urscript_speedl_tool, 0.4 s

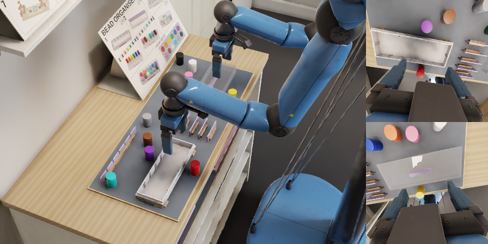R 129 1218 1432, 0 100 0, 41 0 91, 94. L -33 1218 1089, 0 100 0, 41 0 91, 94. Base. Camera 1344, -1 72 69, 100 1 0

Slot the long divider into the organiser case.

speedl(in_tool([0.000, 0.000, 0.000, 0.00, 0.00, 0.00]), a=5) # right
rq_move(0) # right
speedl(in_tool([0.000, 0.000, 0.000, 0.00, 0.00, 0.00]), a=5) # left
rq_move(0) # left
set_base([0.106, -0.009, 0.024])
